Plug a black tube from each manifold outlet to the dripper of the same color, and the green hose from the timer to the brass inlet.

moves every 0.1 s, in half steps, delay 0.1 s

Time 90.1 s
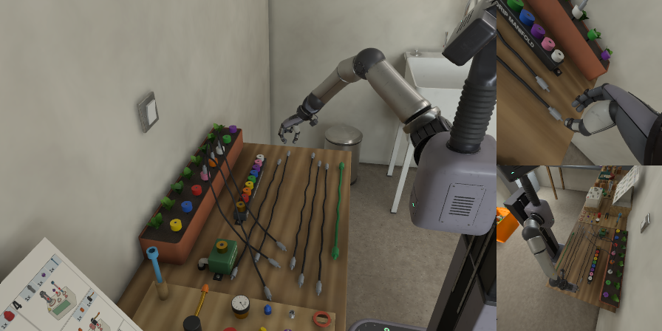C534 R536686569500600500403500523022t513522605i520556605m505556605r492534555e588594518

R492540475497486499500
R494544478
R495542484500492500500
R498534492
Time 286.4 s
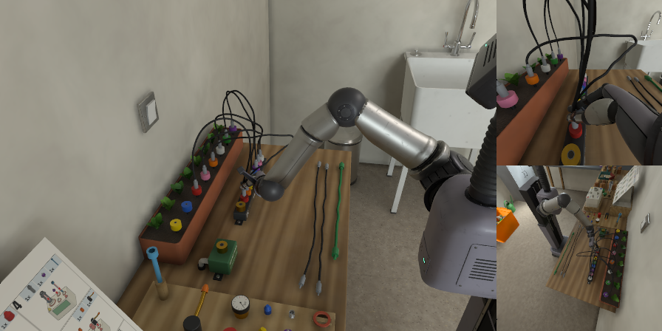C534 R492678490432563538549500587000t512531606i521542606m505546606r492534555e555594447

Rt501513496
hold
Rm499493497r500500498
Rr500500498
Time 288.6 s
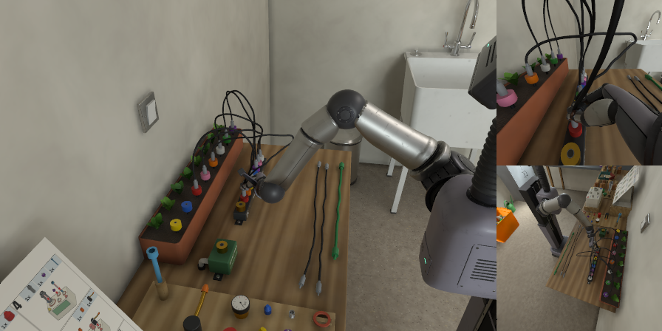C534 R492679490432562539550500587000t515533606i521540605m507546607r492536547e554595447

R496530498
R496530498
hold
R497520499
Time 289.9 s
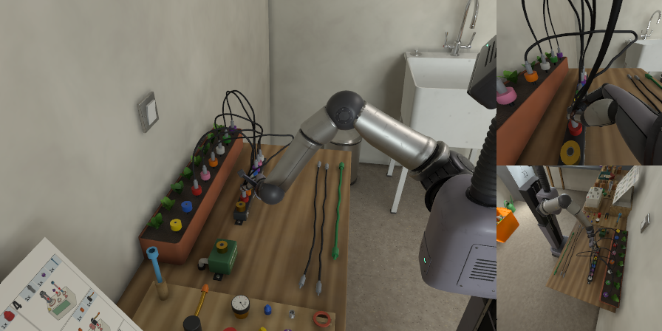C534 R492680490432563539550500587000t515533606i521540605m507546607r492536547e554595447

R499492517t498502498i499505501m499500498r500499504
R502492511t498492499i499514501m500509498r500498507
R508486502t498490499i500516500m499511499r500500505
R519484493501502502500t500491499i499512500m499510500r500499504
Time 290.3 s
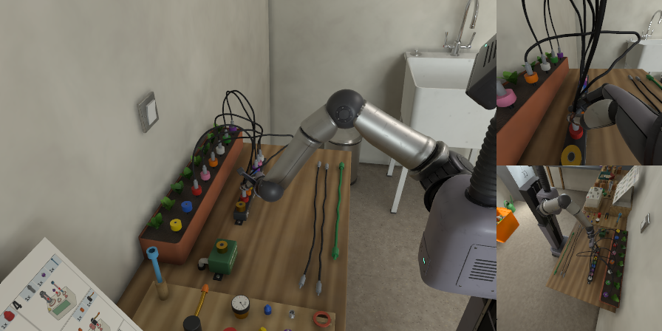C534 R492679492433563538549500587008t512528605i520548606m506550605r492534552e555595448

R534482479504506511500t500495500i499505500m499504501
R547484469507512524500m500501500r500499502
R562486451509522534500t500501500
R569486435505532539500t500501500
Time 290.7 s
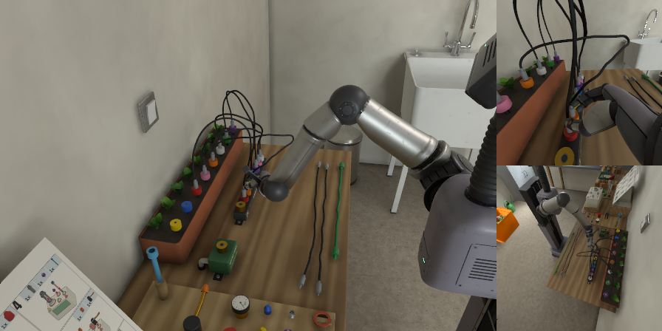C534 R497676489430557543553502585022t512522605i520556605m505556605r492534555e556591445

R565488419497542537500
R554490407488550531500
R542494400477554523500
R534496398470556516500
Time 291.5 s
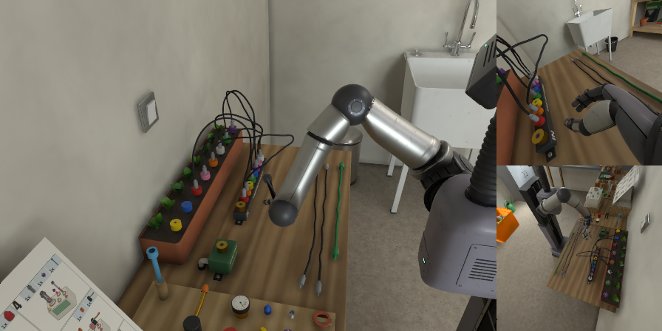C534 R513674460449553568586532540021t512522604i519556605m506556605r492534556e556589441

R519496400448546494500
R520498402446544492500
R518498403445542491500
R520500404444538489500
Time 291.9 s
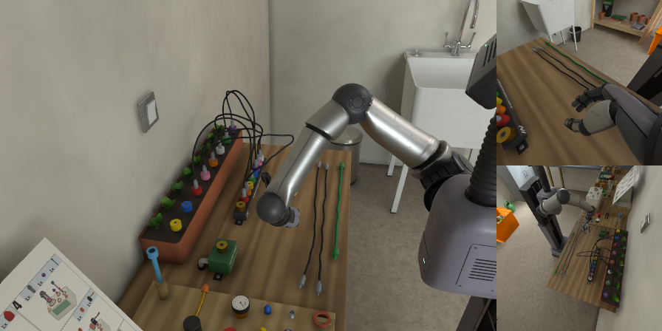C534 R517674444468573560593536506021t512522604i519556605m506556605r492534556e557590444

R519504407443534487500
R520512409441532484500
R519520411440528482500
R518528414440526482500
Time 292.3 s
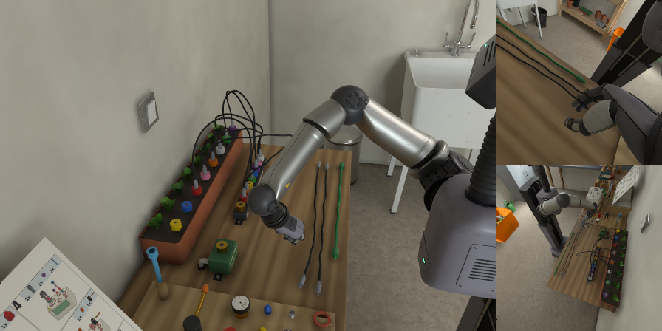C534 R520676427484591539594526477021t512522604i519556605m506556605r492534556e556595450

R517536424444520485500
R515542435450516486500
R511538449461510489500e491560531
R508528463472508491500e493554527
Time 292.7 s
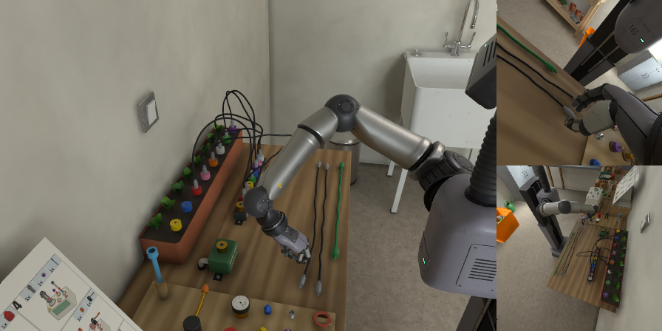C534 R523682414496599510592508461021t512522604i519556605m506556605r492534556e554604456

R504516476483504494500
hold
hold
hold
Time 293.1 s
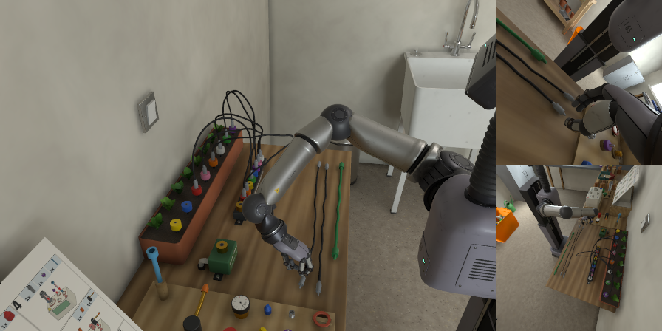C534 R524685410499600499591500458021t512522604i519556605m506556605r492534556e553609458

R502500499
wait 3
R503500498
hold
hold
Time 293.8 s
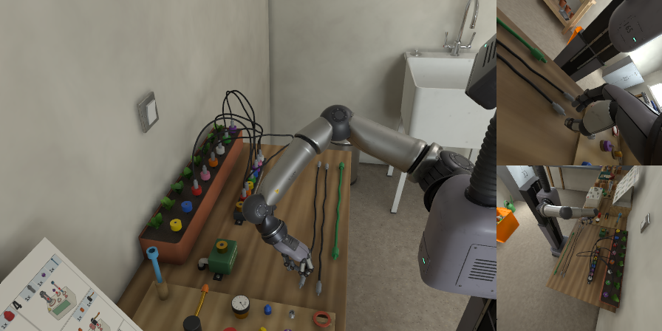C534 R524686410499600499591500458021t512522604i519556605m506556605r492534556e553609458

R502500499
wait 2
R508508502498498501500
R516518507
R523532512498496501500
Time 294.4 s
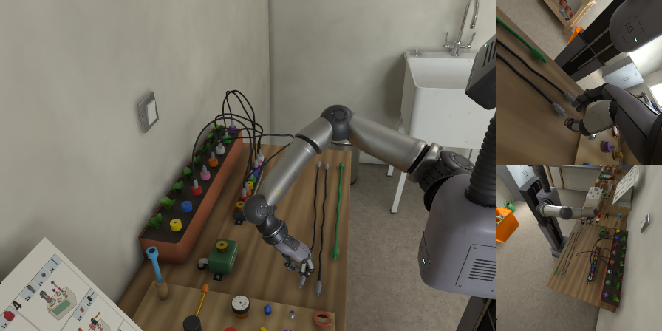C534 R525687411499600499591500459021t512522604i519556605m506556605r492534556e554610459

R529540513498496501500
R525546511498496501500
R517544506
R508538502498498501500
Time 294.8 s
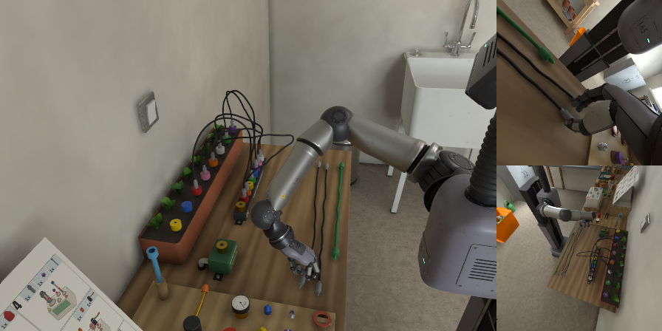C534 R529694413498600498592501461021t512522604i519556605m506556605r492534556e554612461

R504528500
hold
R501506497500500500500
hold
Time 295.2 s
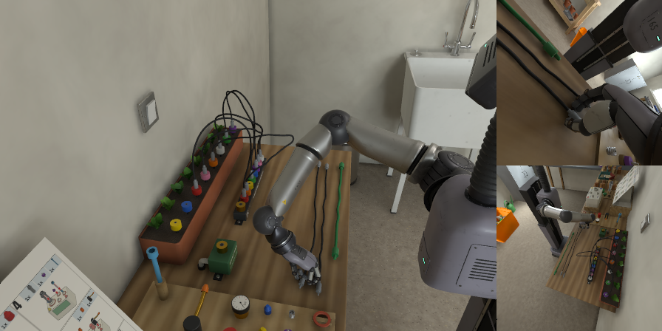C534 R530697413498600497592500461021t512522604i519556605m506556605r492534556e554614461

Ri501500500
hold
Ri501501500
Rt500505500i500496500m500495500
hold
Ri500495500m500495500
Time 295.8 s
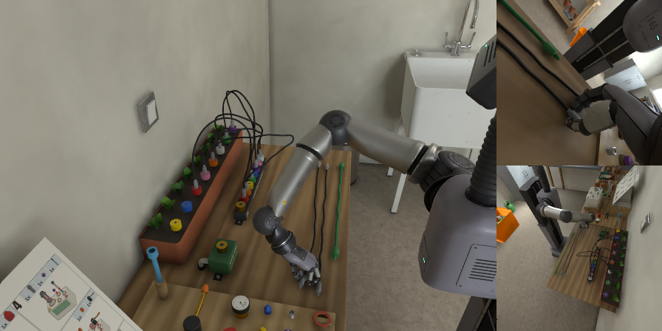C534 R530697413499600497592500461016t513525605i520555606m506553605r492534556e554614461

Rt500505500i500494500m500495500
Rt500505500i500494500m500495500
Rt499500500i499493500m500499500
Ri499492499m500500499
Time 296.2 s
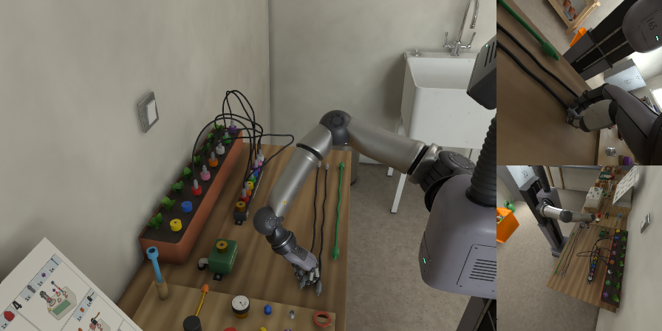C534 R530697413499600497592500461011t513527605i521551606m506550606r492534556e554614461

Rt500499499i499491499
Rt501508498i499496498m499496498
Rt502517495i498493497m499492498r500500498
Rt502523491i498490495m499490496
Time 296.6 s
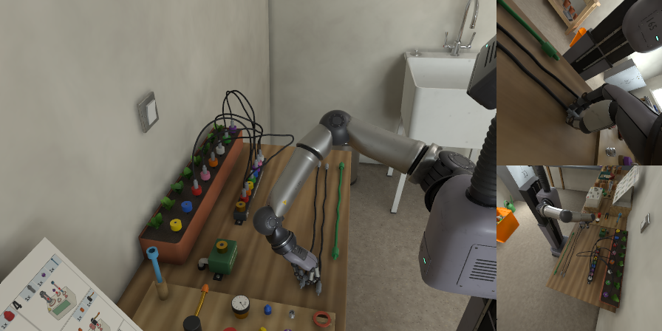C534 R530697413499600497592500461007t513529604i520548606m505549605r492534555e554614461

Rt502522491i498489495m500489495r500500497
Ri497488495
Rm499489495r500500498
Rr500500498
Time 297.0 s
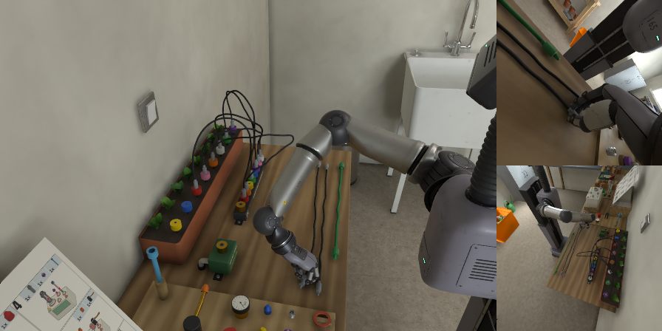C534 R530697413499600497592500461006t513530604i520547605m506549605r492534552e554614461

hold
R497492499r500500498
R495472499501502502500
R486438497507502503500r500500498
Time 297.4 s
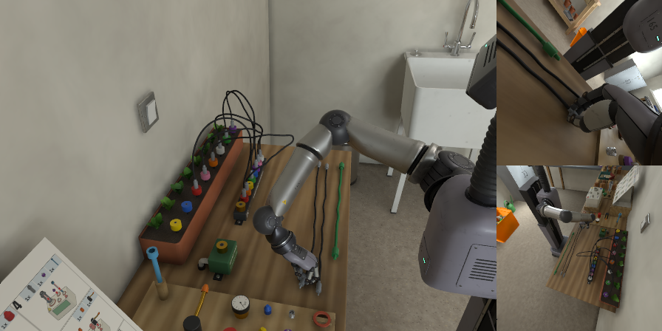C534 R529696413498600497592500461006t512530604i519548606m505549605r492534550e554614461

R478402495514504508500t502515495i499491497m500492497r500501498
R465386493528502511500
R450386490542498515500r500501499
R437400491552492517500t502518493i498490496m500491496r500501499
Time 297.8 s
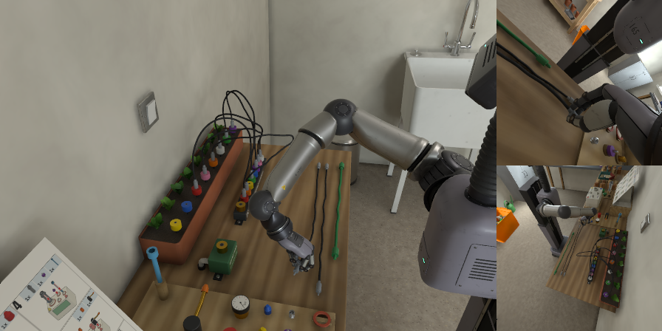C534 R524680413493599510591511461006t513529605i520547606m505549606r492535548e555603457

R428414492559488521500
R424428497560484522500r500501499
R421436505561482524500
R419444513559480525500t502520492i498489495m499490495
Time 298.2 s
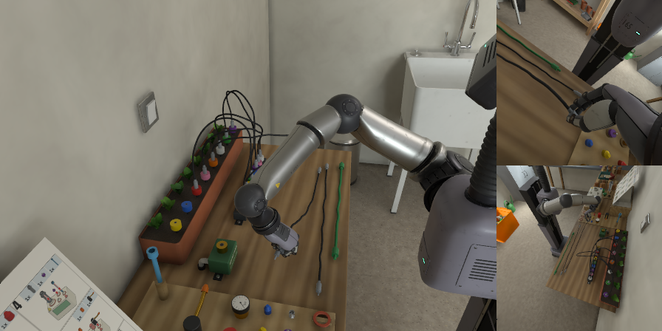C534 R511667414479589541591532476006t513529604i519547606m505548605r492536547e552595440

R420450522560478527500t502522491i498488495m499489495
R418456531559476528500
R418460535559474528500
R418464542556472527500
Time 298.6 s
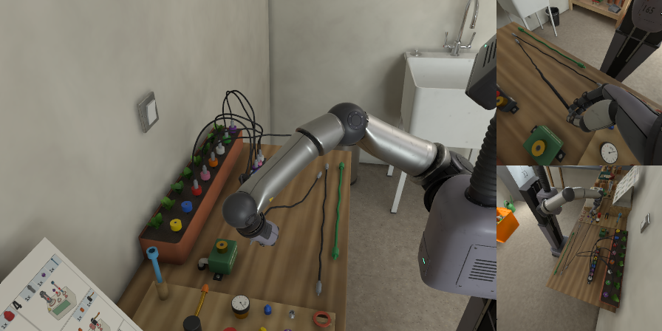C534 R496658419461566564587550501006t513529604i520547606m504548605r492536547e550595426

R417468548555468525500
R415472553554466524500
R417476557555464521500
R419480563554462519500e487526489
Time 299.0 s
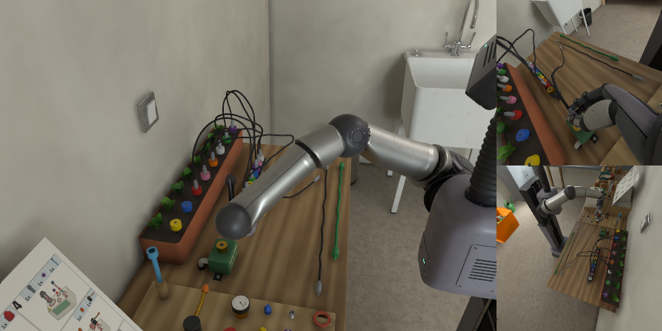C534 R482652428441538571576556533006t513529604i520547606m504548605r492536547e549598418

R422484568553460515500e486530511
R425492573552458509500e484532524
R428500578551456504500e486528527
R432510585550454498500
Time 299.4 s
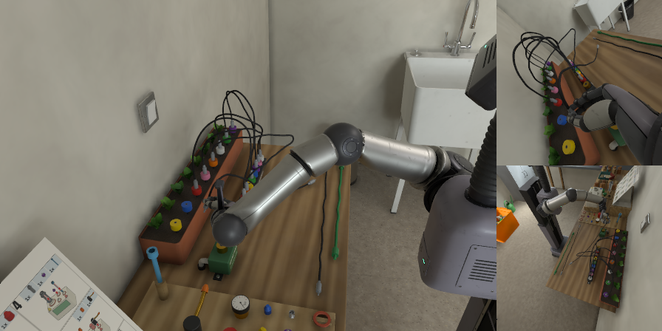C534 R468649440424513563562545564006t513529604i520547606m504548605r492536547e547603420

R438516591548452494500
R440524594548452490500
R446532596546454487500
R453542589544462483500
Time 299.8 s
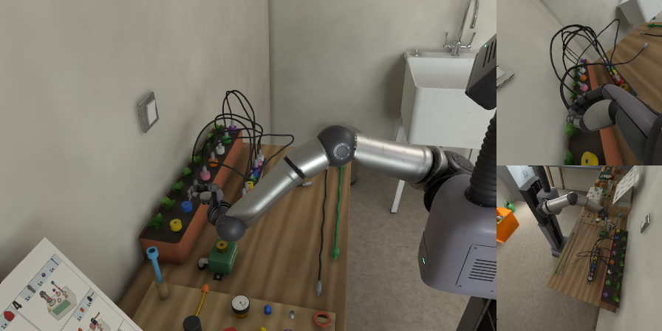C534 R457652454410501543542522588006t513529604i520547606m504548605r492536547e545607426

R464550575543472481500
R474552558537484485500
R485544537529492490500
R493532520520498495500
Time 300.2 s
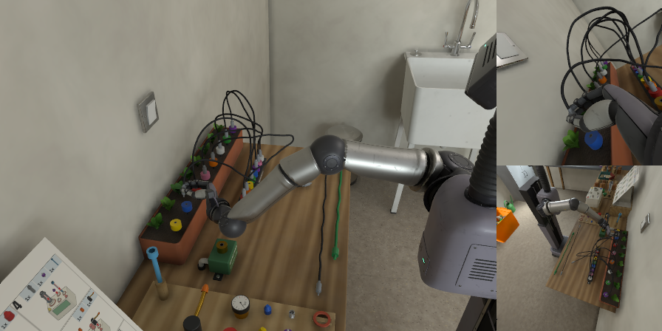C534 R451660464405501532532498595006t513529604i520547606m504548605r492536547e542616429

R498516508
hold
hold
hold
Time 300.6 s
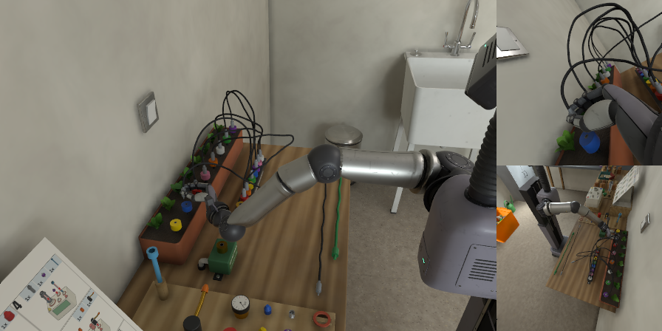C534 R451662466405501532532493595006t513529604i520547606m504548605r492536547e542620429

hold
hold
hold
R503496498
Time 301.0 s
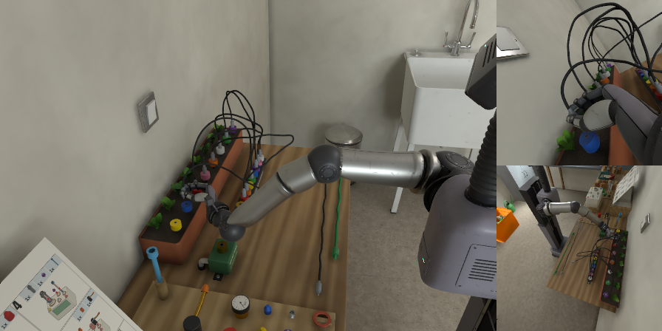C534 R451662466405501532532494595006t513529604i520547606m504548605r492536547e542620429

hold
hold
hold
hold
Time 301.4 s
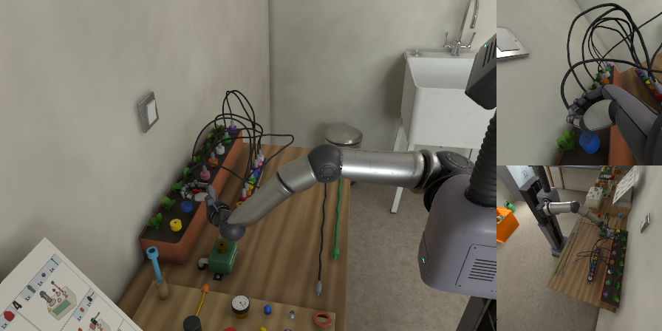C534 R451662466405501532532494595006t513529604i520547606m504548605r492536547e542620429

hold
R504498491500498493500
R504498484502496487500
R507500477501494483500
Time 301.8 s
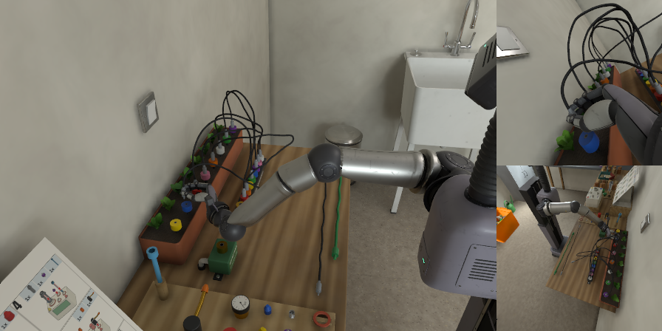C534 R451662465405504531531492595006t513529604i520547606m504548605r492536547e542618429

R507500477504494484500
R506504483502496487500
R504506491
R501508497
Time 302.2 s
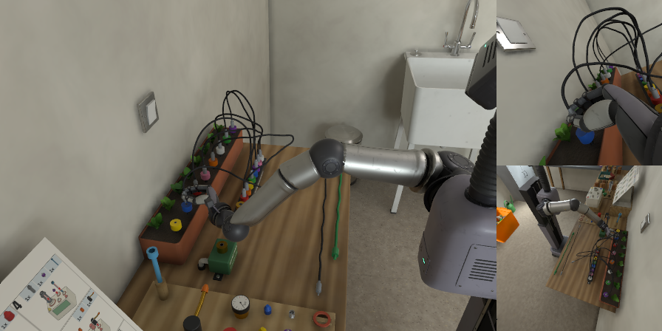C534 R452663462405511529528489595006t513529604i520547606m504548605r492536547e543615428

R502508499
R502508499
R502508499
hold
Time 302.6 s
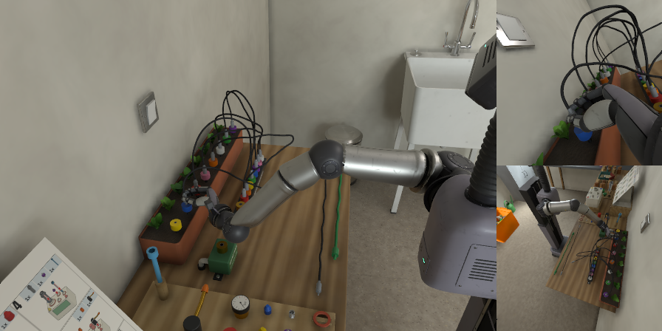C534 R452664462405511529528489595006t513529604i520547606m504548605r492536547e542617428

hold
hold
R501506497
R501508497
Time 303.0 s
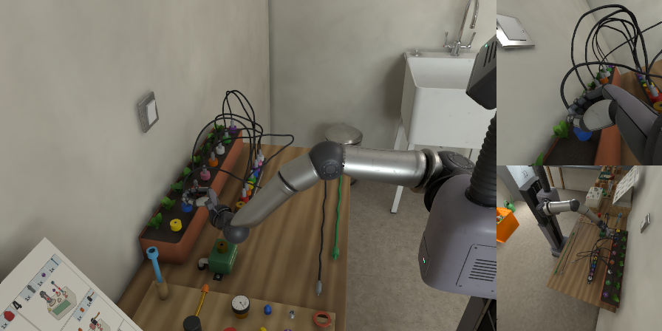C534 R452664462405510529528489595006t514529604i520547606m504548605r492536547e542617428

R500510496
R500512496
R498514497
R498514497
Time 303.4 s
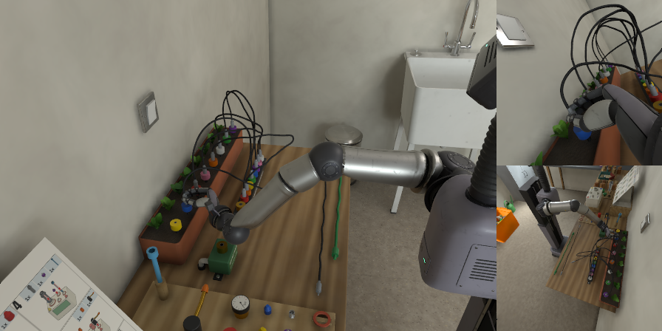C534 R452665462405510529528489595006t514530604i520548606m504548606r492536547e542618428

hold
hold
hold
R499514494
R498518492
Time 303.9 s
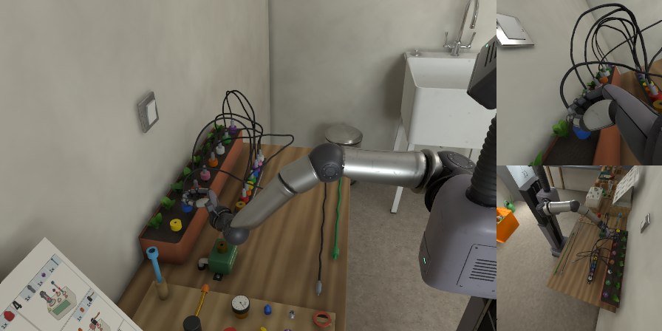C534 R452665462405510529528489595006t514530604i520548606m504548606r492536547e542618428

R498524492
R498526492
R498530492
R497532490
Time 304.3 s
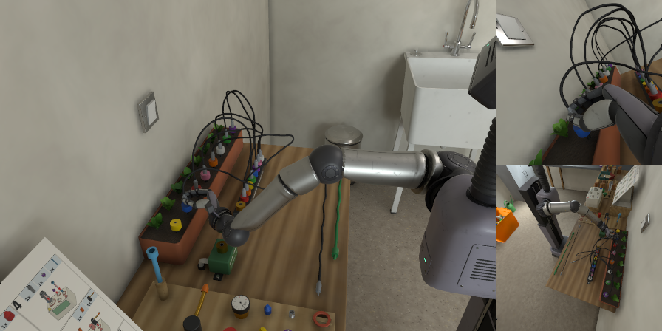C534 R452666461405509529528489595005t515531604i521549606m505549606r492536547e542620428

R495532491
hold
R497520495
R498512497
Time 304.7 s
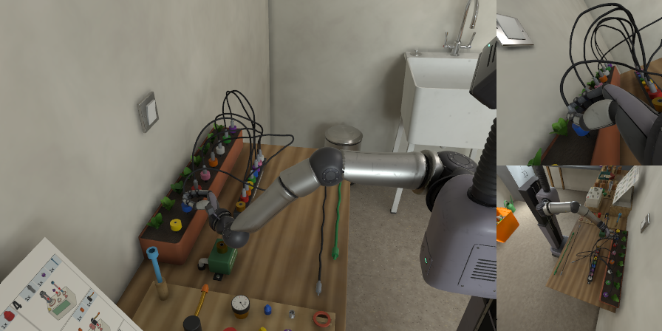C534 R452666461405508530529488595005t516533604i522551607m505551607r492536547e542621428

R499506498
R500500500
R500498500
R500498500499500498500
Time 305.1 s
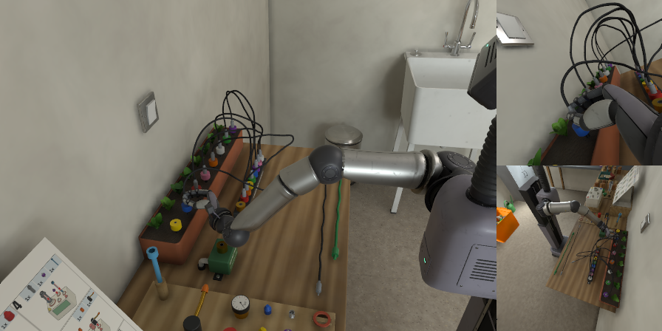C534 R452666461405510529528489595005t515532604i521550606m504550606r492536547e542619428

hold
hold
R497496514t500517493i497487495m500489494r500500501
R491492528497500495500t499507497i498495498m500496497r500499504
